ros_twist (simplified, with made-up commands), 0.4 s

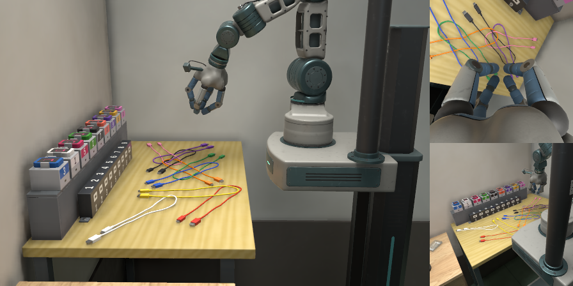R 385 -197 192, 37 -24 -90, -28 -95 14, 20, tips 0 -20 158, 19 0 157, 0 19 157, -19 0 157. Base. Camera 268 1257 479, 4 -96 -27, -100 -5 0

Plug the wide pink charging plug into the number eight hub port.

twist: {linear: {x: 0.044, y: -0.039, z: -0.013}, angular: {x: -0.02, y: -0.02, z: -0.20}}
gripper: {position: 0.028}
thumb: {thumb_x: 0.000, thumb_y: -0.010, thumb_z: 0.000}
index: {index_x: 0.010, index_y: 0.000, index_z: -0.001}
middle: {middle_x: 0.000, middle_y: 0.010, middle_z: -0.001}
ring: {ring_x: -0.010, ring_y: 0.000, ring_z: -0.001}
cmd_vel: {linear: {x: 0.000, y: 0.000}, angular: {z: -0.002}}
